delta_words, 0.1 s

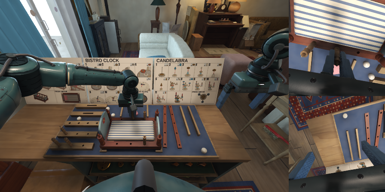R 331 295 288, 1 100 0, -100 1 2, 110. L -60 457 381, 0 100 0, -100 0 0, 13. Base. Head 0 41. Camera 560, 0 66 75, 100 0 0

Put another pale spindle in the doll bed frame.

R right 0 L down 5 tipaway 0 close 13 B500500500 E499499
